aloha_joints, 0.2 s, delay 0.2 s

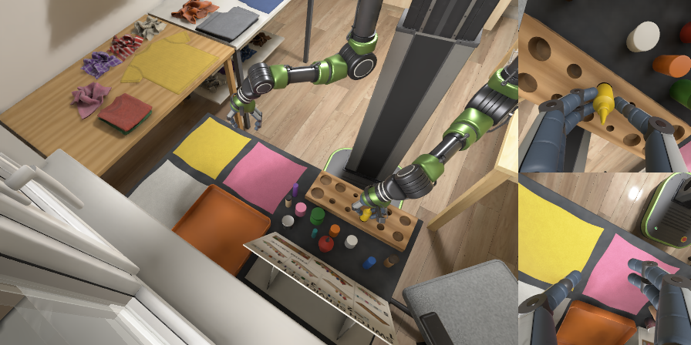R joints 45 -9 111 -15 -64 -158, 339 -510 163, 0 0 -100, -42 91 0, 65, tips 0 -42 145, 12 41 147, -12 41 147. L joints -22 -2 88 31 -61 125, 448 18 74, 0 2 -100, 37 -93 -1, 20, tips 0 20 145, 12 -18 147, -12 -18 147. Torso joints 730. Base. Camera 933 -79 1000, -43 -29 -85, -46 88 -7
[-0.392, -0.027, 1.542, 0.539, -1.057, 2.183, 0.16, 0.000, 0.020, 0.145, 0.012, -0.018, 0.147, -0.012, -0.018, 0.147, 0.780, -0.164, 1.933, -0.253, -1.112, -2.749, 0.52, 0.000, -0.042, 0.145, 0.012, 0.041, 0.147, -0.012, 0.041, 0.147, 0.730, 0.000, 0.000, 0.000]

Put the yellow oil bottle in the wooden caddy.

[-0.390, -0.022, 1.505, 0.549, -1.031, 2.162, 0.04, 0.000, 0.010, 0.142, 0.012, -0.008, 0.144, -0.012, -0.009, 0.144, 0.780, -0.164, 1.933, -0.253, -1.112, -2.749, 0.52, 0.000, -0.042, 0.145, 0.012, 0.040, 0.146, -0.012, 0.040, 0.146, 0.730, 0.000, 0.000, 0.000]
